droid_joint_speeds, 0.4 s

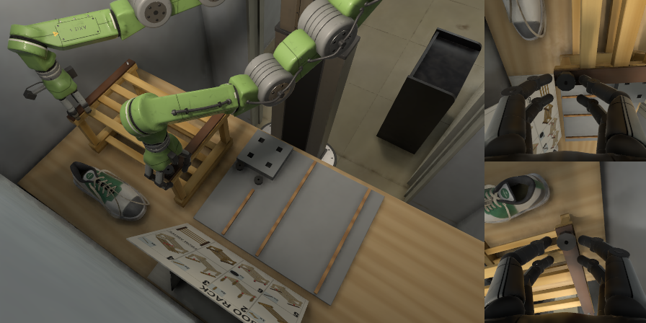R joints 26 27 51 21 137 124 -146, 583 -442 213, 0 0 -100, -23 -97 0, 40, tips 18 -28 147, 18 28 147, -18 28 147, -18 -28 147. L joints -26 45 5 60 125 141 148, 595 -55 213, 0 1 -100, -100 6 0, 40, tips 18 28 147, 18 -28 147, -18 -28 147, -18 28 146. Torso joints 831. Base. Camera 822 372 1024, -38 -31 -87, -57 82 -4

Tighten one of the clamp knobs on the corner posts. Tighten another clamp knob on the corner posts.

[0.00, 0.00, 0.00, 0.00, 0.00, 0.00, 0.00, 0.79, 0.002, 0.019, 0.000, 0.000, -0.019, 0.000, 0.000, -0.017, 0.002, 0.000, 0.017, 0.002, 0.00, 0.00, 0.00, 0.00, 0.00, 0.00, 0.00, 0.80, 0.000, -0.021, 0.000, 0.000, 0.024, 0.000, 0.000, 0.016, 0.000, 0.000, -0.015, 0.001, 0.000, 0.000, 0.000, 0.000]
